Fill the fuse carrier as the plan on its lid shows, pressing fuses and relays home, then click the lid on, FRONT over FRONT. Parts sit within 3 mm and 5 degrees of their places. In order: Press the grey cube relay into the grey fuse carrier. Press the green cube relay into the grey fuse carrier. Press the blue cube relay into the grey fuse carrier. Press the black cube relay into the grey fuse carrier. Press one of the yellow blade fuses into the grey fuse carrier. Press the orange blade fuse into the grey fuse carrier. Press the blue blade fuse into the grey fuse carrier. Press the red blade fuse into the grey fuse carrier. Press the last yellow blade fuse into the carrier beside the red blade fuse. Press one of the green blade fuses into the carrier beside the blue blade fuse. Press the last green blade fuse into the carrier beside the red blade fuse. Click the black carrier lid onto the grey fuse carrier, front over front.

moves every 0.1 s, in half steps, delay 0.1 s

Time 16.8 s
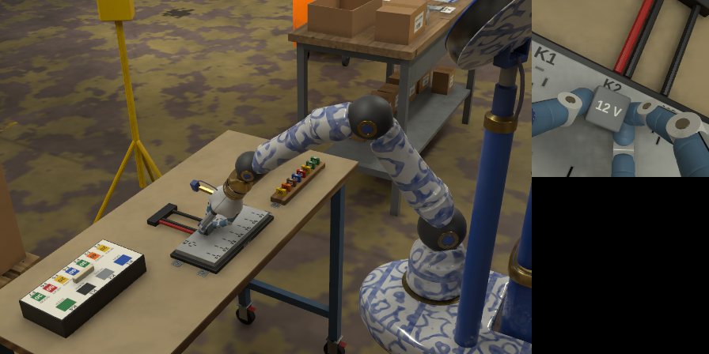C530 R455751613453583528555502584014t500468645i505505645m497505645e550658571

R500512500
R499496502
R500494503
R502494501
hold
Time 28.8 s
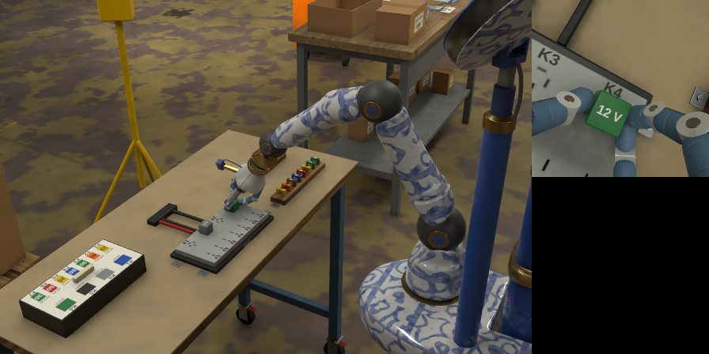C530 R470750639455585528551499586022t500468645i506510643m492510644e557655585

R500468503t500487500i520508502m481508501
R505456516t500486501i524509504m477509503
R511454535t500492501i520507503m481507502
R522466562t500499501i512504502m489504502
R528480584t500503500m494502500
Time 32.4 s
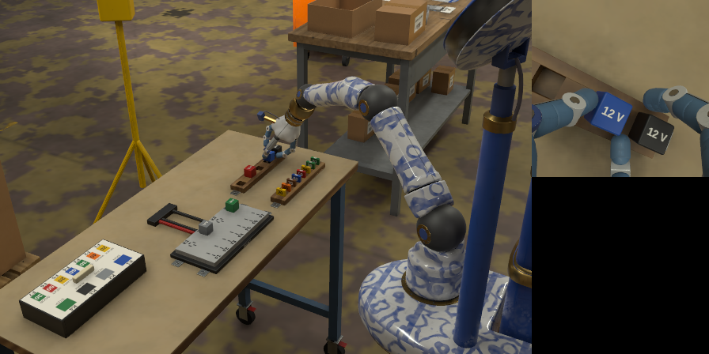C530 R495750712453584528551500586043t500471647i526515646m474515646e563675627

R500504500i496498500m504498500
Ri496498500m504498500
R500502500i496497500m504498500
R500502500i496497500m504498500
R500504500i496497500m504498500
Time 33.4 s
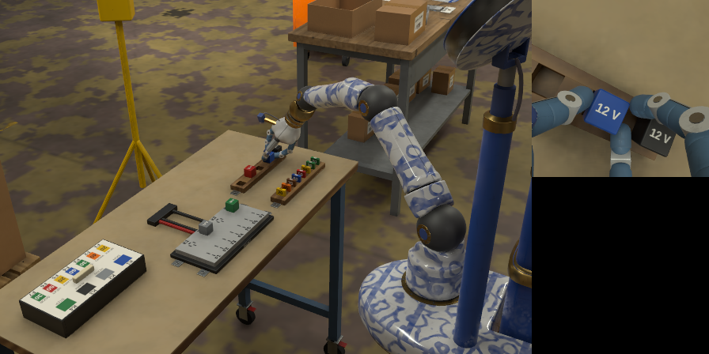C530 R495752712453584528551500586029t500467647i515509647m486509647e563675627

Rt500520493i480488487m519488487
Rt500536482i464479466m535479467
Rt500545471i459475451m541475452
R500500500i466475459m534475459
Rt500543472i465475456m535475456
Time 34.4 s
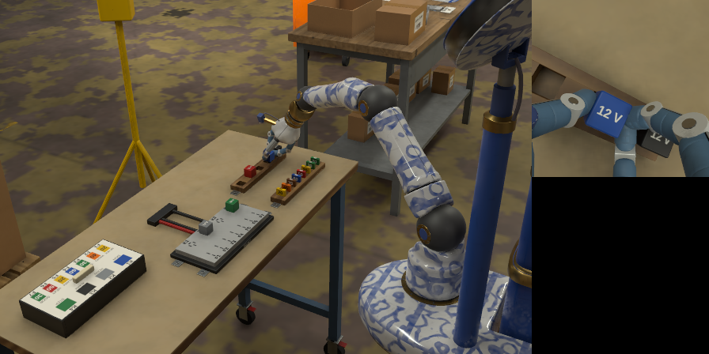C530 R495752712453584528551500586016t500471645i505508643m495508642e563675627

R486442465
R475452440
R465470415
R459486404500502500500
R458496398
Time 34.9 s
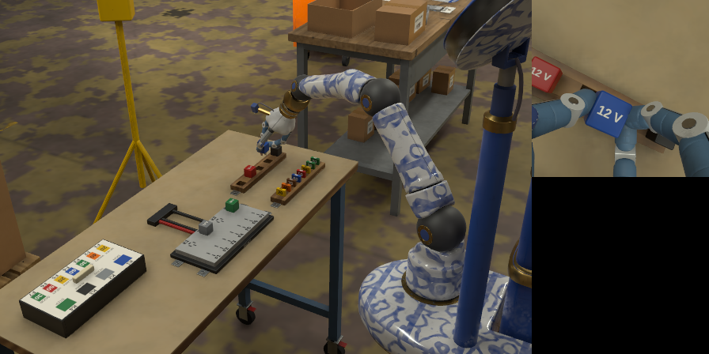C530 R490739700453584528551500586016t500471645i505508643m495508642e563666617

R458500398
R458500398
R458500398
R457500400498500499500
R458500401
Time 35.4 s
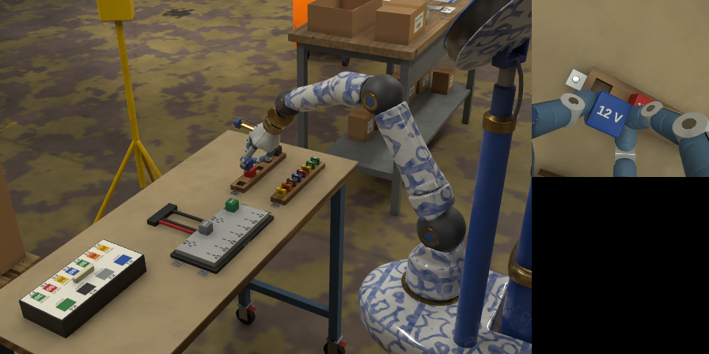C530 R480738676453584529552500585016t500471645i505508643m495508642e561658600

R458498398
R458500398
R458500398
R458500401498502499500
R459498399
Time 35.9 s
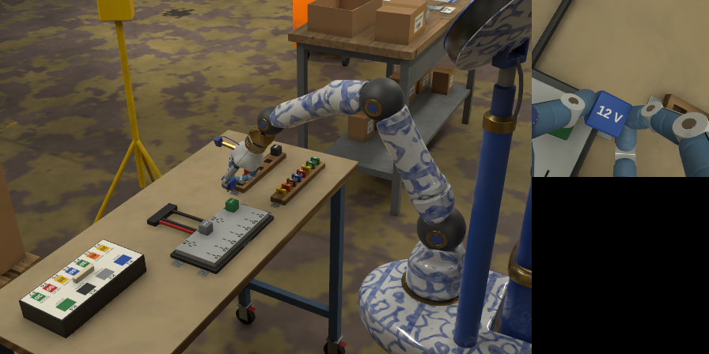C530 R468738649453584528552500585016t500471645i505508643m495508642e559655587

R458498398
R458500398
R457500400
R458502401
R461504407
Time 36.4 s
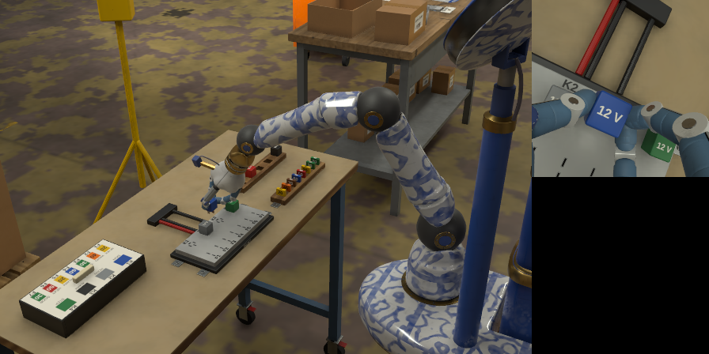C530 R457738622454584529553500585016t500471645i505508643m495508642e555655574

R465508415
R474520437
R482528457
R492530480
R497526493499500502500
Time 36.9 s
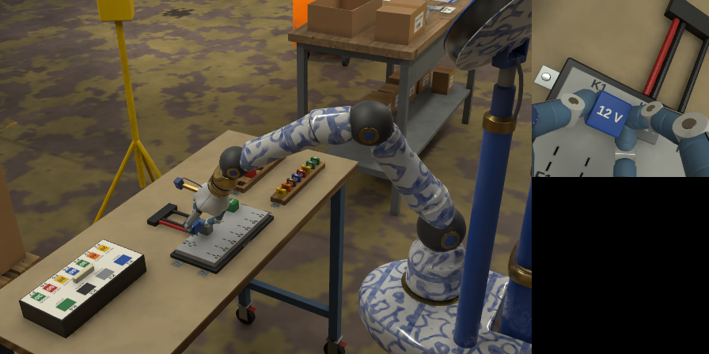C530 R447742600454584529553500584016t500471645i505508643m495508642e549658565

R500516500
Re498500506
hold
hold
R498502499501500498500
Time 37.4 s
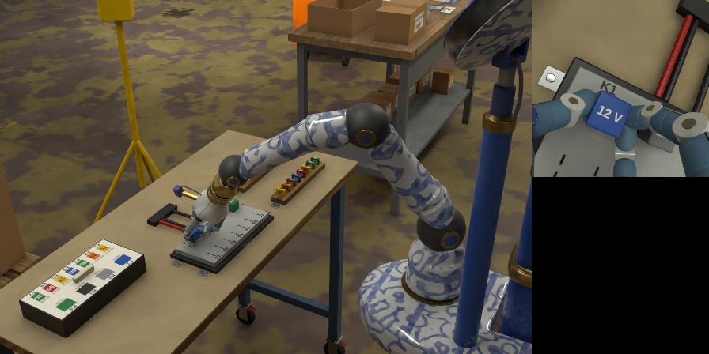C530 R447746599454584528554501584016t500471645i505508643m495508642e548659565

R496502499
R494502501
R496502502502500501500
R500506500
R500510500
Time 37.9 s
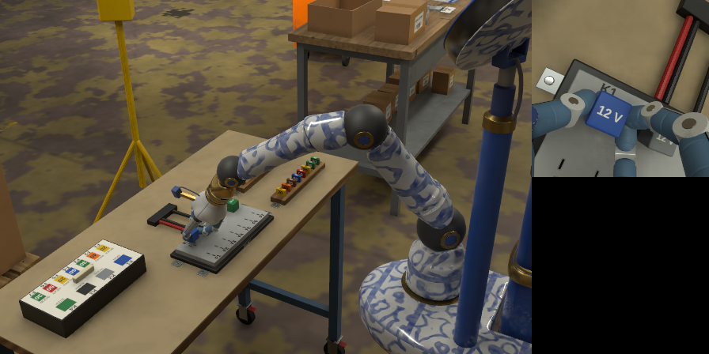C530 R446747599454584529554500584016t500471645i505508643m495508642e547660564

R502512501
R500512500
R502510501m535475457
hold
hold
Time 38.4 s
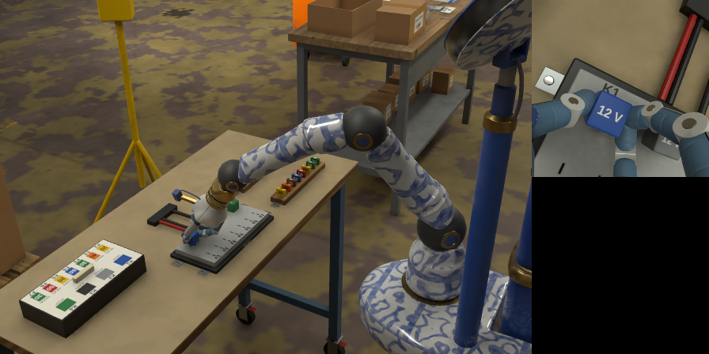C530 R446748599453583529554500584016t500471645i505508643m496508642e546661564

R502518501
R502530501
R502536501
R502540501
R500538503
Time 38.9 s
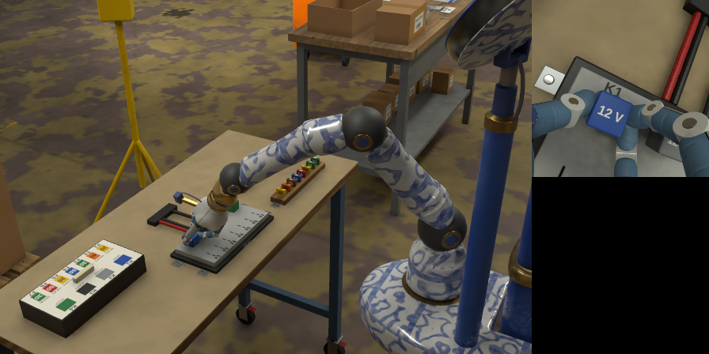C530 R446751599452583529554501584016t500471645i506508643m497508642e545661563

R500530503
R500514503m533474458
R500498503
R500494503i464474455
hold
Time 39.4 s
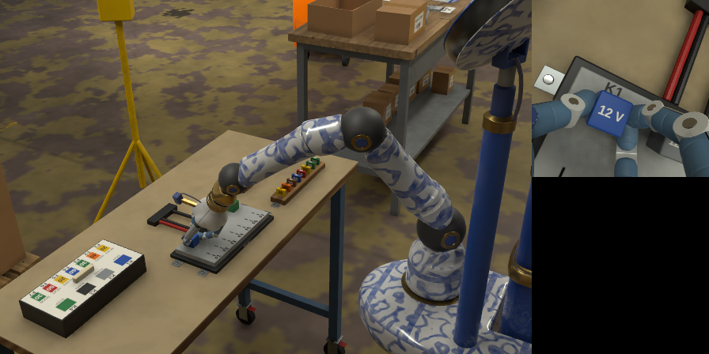C530 R446751599454584529554500584016t500471645i505508643m497508642e545661564

Rm534474457
hold
Rt500533483i470478469m529479470
R500498503t500512496i488491492m511491492
R500500503t500499500i500500501m500500501
Rt500499500i501501500m499501500
Rt500499499i501501499
R500500500t500499500i501501499m499501499
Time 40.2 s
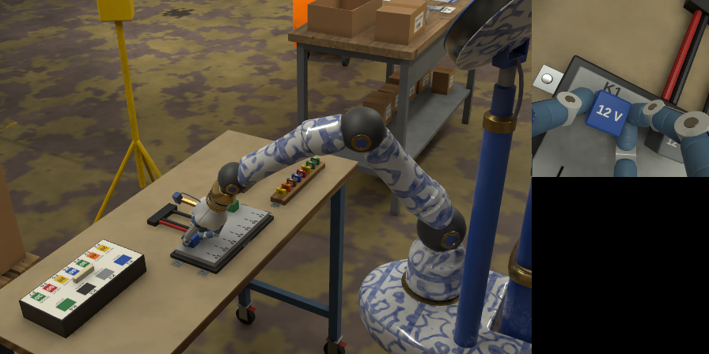C530 R446751599454584529554500584021t500468645i508509644m494510643e545661564

R500496500t500495500i506503500m494503500
R502482501t500487501i518508502m480508502
R502468504t500485501i522509502m476509503
R508456516t500491501i519507502m479507503
R513452534t500499500i512504501
R525462560t500503501m494502501
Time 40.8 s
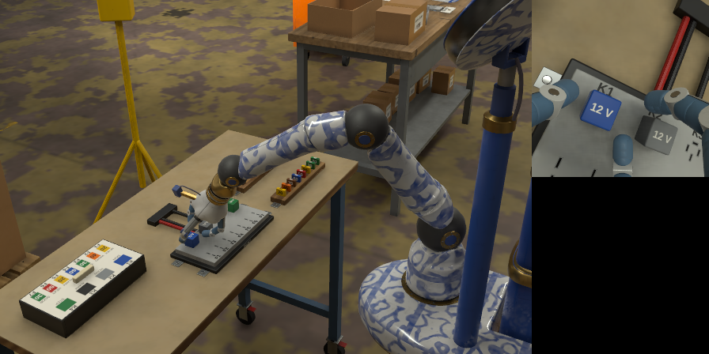C530 R446745601454584530554500584058t500453646i527517646m473518646e548659565

R536476583t500504500
R543490595500498500500t500504500
R544496596t500505500m499500500
R543498598
R543500598
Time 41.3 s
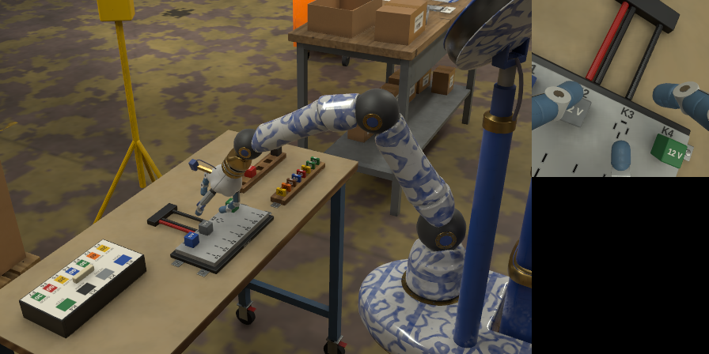C530 R455739619454584529553500585063t500458646i533519646m467519647e555655575

R543500598
R543500598
R543498598
R545500599
R545500599
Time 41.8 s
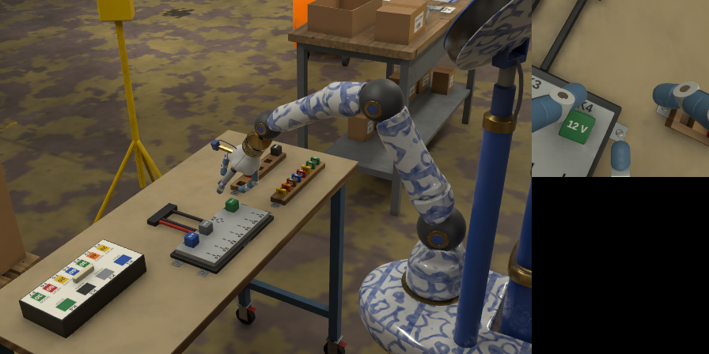C530 R466739645454584529553500585061t500461647i533519646m467519647e559655587

R545500599500498500500
R543500598
R543500598
R543500598e515518558
R543498598502500501500
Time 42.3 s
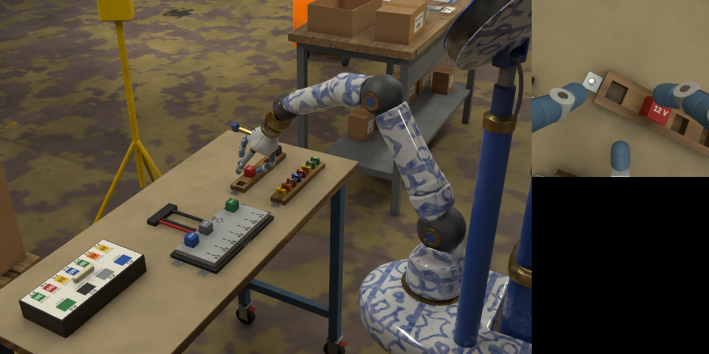C530 R479739674453584528552500586061t500461647i533519646m467519647e561658601

R545498599
R543500598
R543500598
R543500598
R542502595
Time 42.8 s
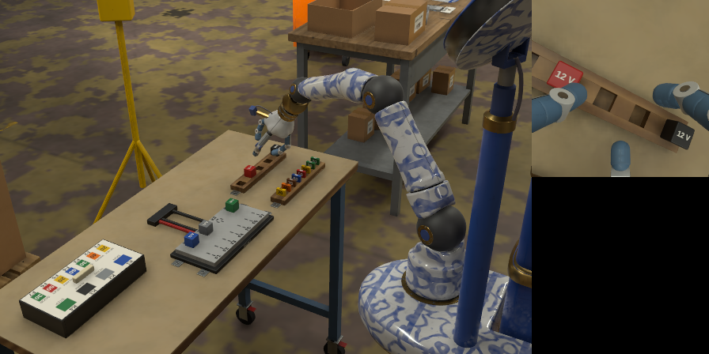C530 R490739697453584528551500586061t500461647i533519646m467519647e564665617

R540504591
R535512577
R527520562
R516526536
R507526515
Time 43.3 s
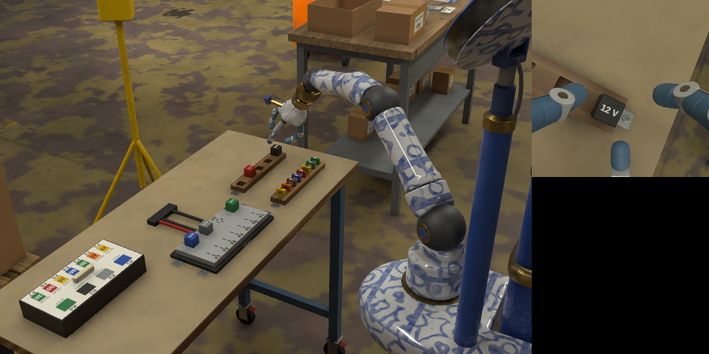C530 R501741721453584528551500586061t500461647i533519646m467519647e566678631

R500516503
hold
hold
hold
hold
R503508500
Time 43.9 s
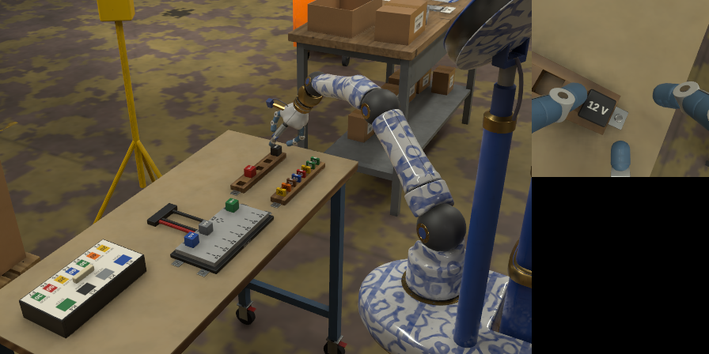C530 R502745724453584529551500586061t500461647i533519646m467519647e566680633

R503518500
R502520501
R500518500t500503500i498499500m502498500
R500512500t500505500i496498500m504497500
R500508500t500505500
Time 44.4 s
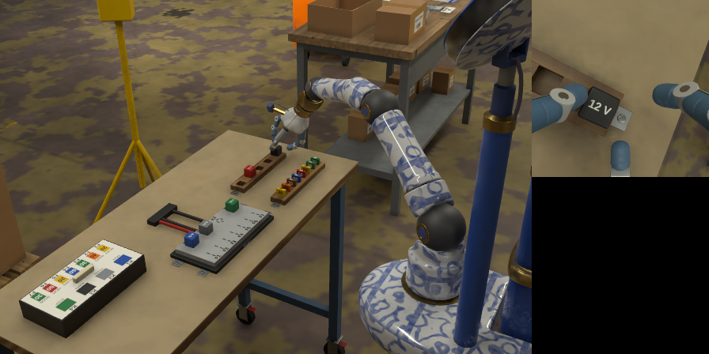C530 R502749723453584528551500586059t500462647i532519646m467519647e566681633

R500504500t500505500i496498500m505498500
Rt500500499i496498500m505498500
R500502500t500499500i496498500m505498500
R500504500i496498500m504497500
Ri497498500m504497500
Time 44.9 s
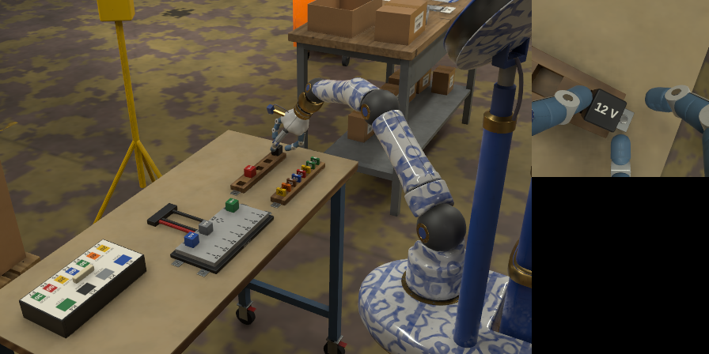C530 R502750724453584529551500586048t500466646i527516646m474516647e566681634

R500502500i497498500m504497500
R500502500i497498500m504498500
R500504500i497498500m505498500
R500504500i497498500m505498500
Ri497498500m504497500
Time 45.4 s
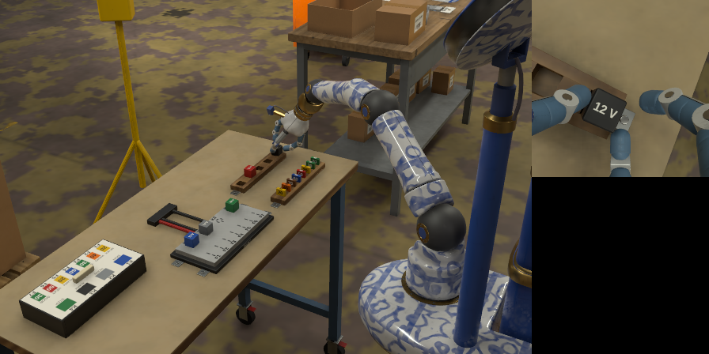C530 R502751724453584529551500586040t500465647i522513646m480512647e566681634

R500502500i497498500m504497500
R500504500i496498500m504497500
Ri496498500m505497500
R500502500i496498500m505497500
R501502498i496498500m505497500
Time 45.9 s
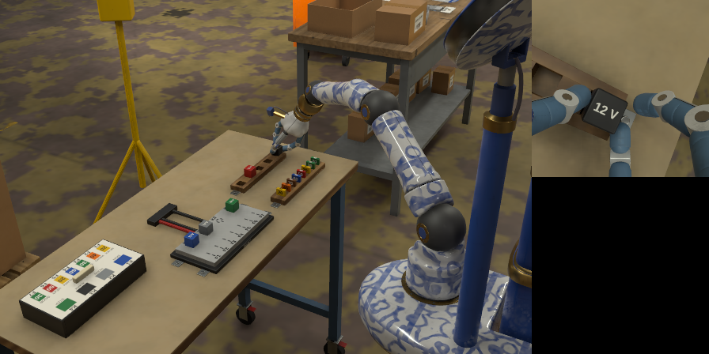C530 R502752724453584529551500586032t500465647i517510646m486508647e566682634

R501504498i496498501m505497500
Ri496498501m500500499
R500502500i496497500
R499502502i495496500
Ri495496499m499500500
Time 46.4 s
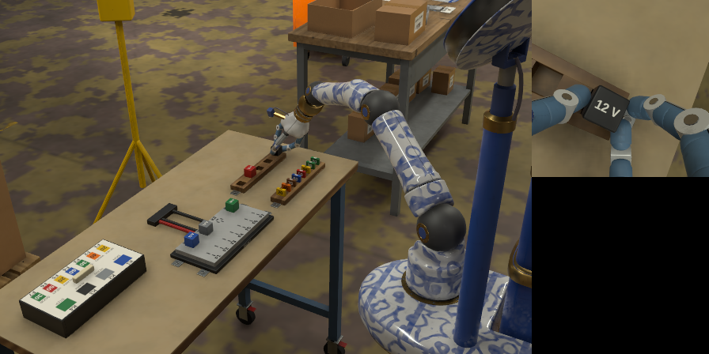C530 R502753723453584529551500586026t500464647i513508647m489507646e566682634

R500500500i495497500
Ri494496499m499500501
Ri494496499
R500496500t500510497i488492492m510494494
R500480500t500528489i471482473m530483476
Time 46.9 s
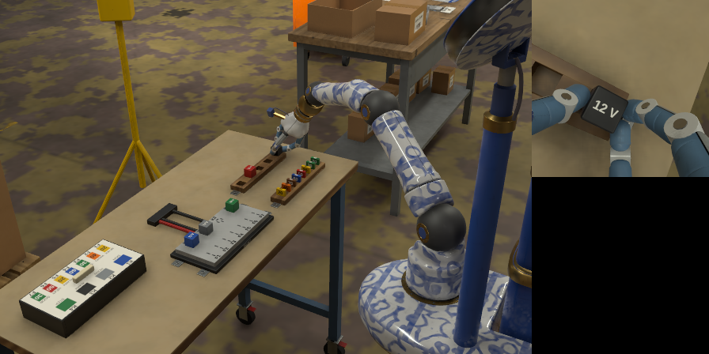C530 R502753724453584528551500586023t500464647i506505648m488507647e566682634

R500464497t500542477i461476450m540477455
R495448486t500545473i461475445m540478451
R487440471i462474446m540477452
R477450444t500542475i462474447
R469468421
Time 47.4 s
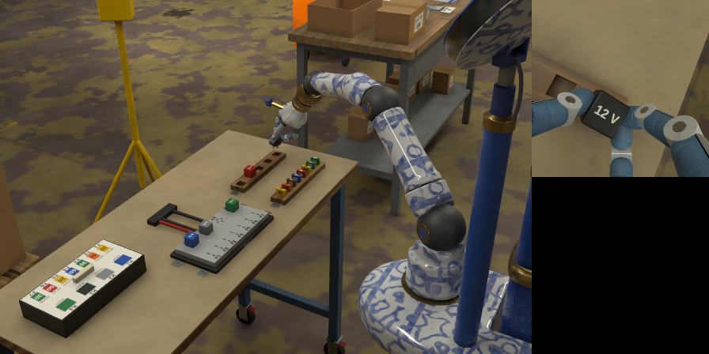C530 R500741719453583529551500586015t500468645i502506645m493505644e566677630

R464484407
R461494403
R460500402
R460500402
R461500400497502500500
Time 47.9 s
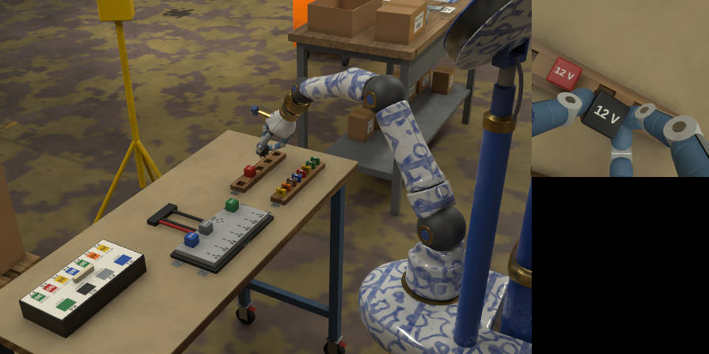C530 R490739695453583529552499586015t500468645i502506645m493505644e565664614

R463498401
R461498403
R460500402
R461500403
R460500402
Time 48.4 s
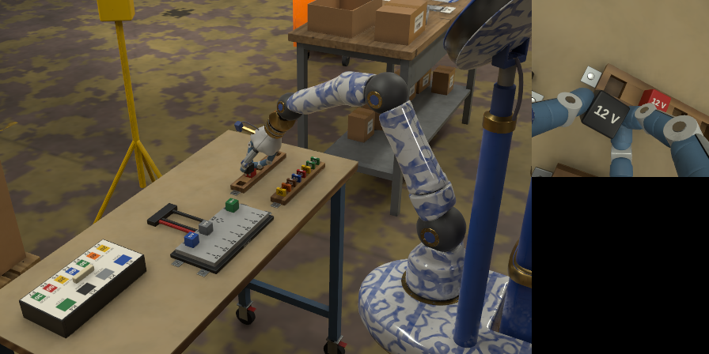C530 R479739668453583529553500585015t500468645i502506645m493505644e563656599

R461500403500502500500
R460500402
R461500400
R460500405498500499500
R464504413
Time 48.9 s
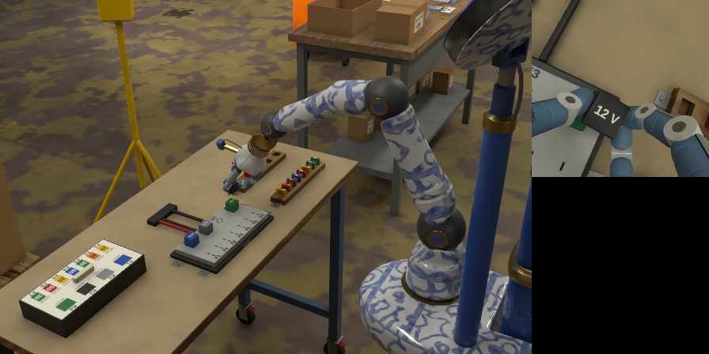C530 R469739642453583530554500584015t500468645i502506645m493505644e561653585

R469508423
R476518441
R485528459
R494530481
R499526494
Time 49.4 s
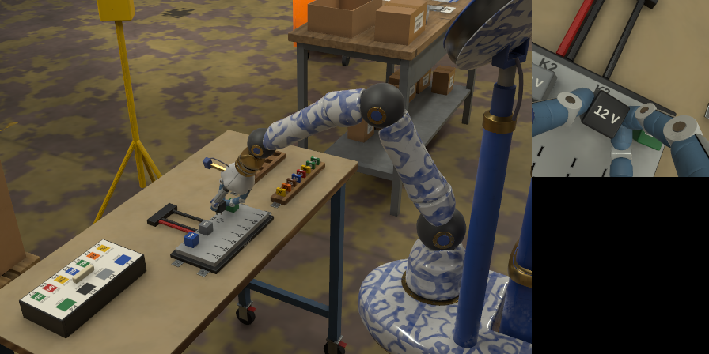C530 R462743626453584529554500584015t500468645i502506645m493505644e557654577

R500514500
hold
hold
R499498502502494497500
R498498503504488491500
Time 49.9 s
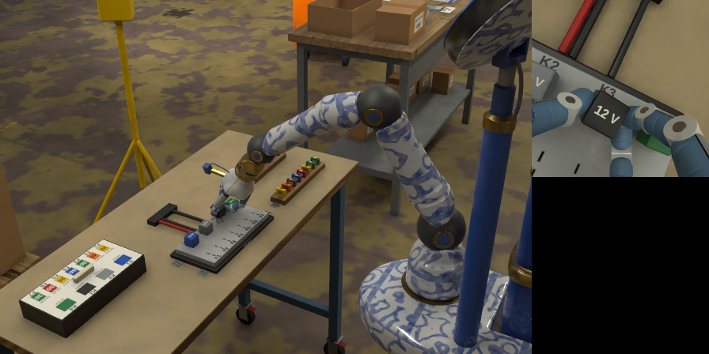C530 R462746626453584529554500584015t500468645i502506645m493505644e556654577

R496500505504484491500
R498502503504486491500
R500502503504492495500
R500500497501496498500
hold
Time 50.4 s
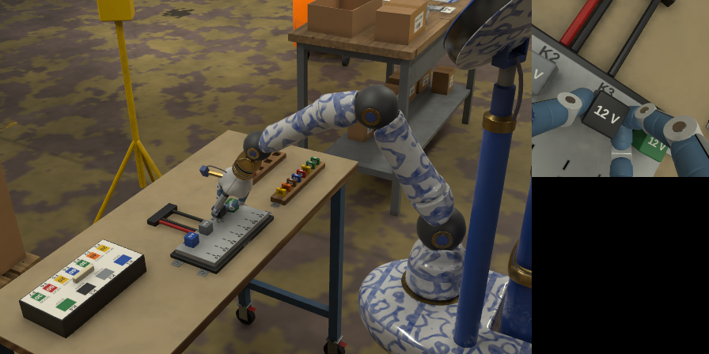C530 R462746627456586527544494590015t500468645i502506645m493505644e555655579

R500500500
hold
R500502500
R500504500
R500508500
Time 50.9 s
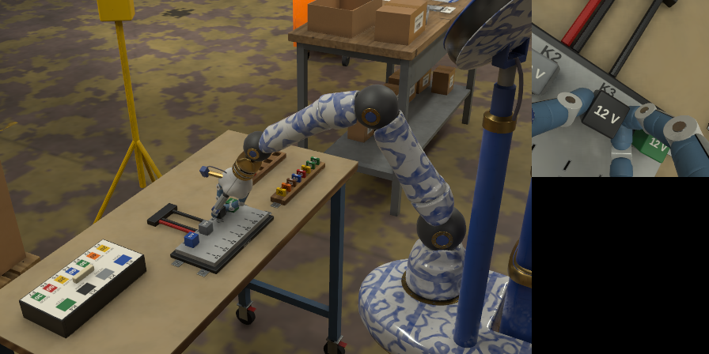C530 R461747627456586527543494590015t500468645i502506645m493505644e555655579

R500510500
R501512498
R501512498
Rm539476452
hold
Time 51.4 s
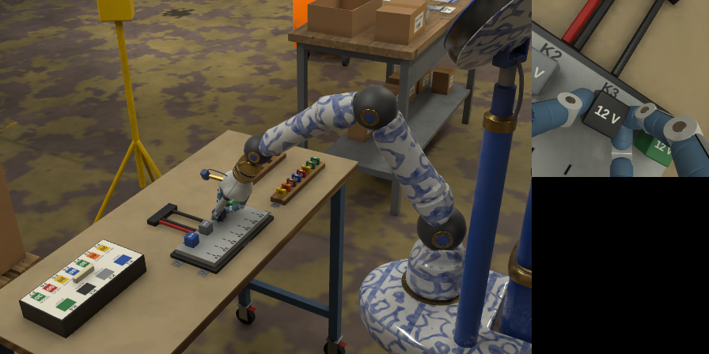C530 R462749626456586527544494590015t500469645i502506645m493505644e554656579

hold
R500518500
R500530500
R500536500
R500540500
R499536502
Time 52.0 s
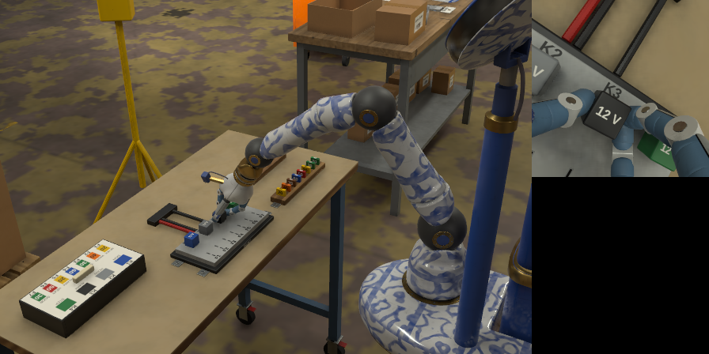C530 R461751626455585527544494590015t500469644i502507645m494506643e553656579

R502530501m538475453
R502514501
R500498503e502500504
R502496501e502500504
Re502500501
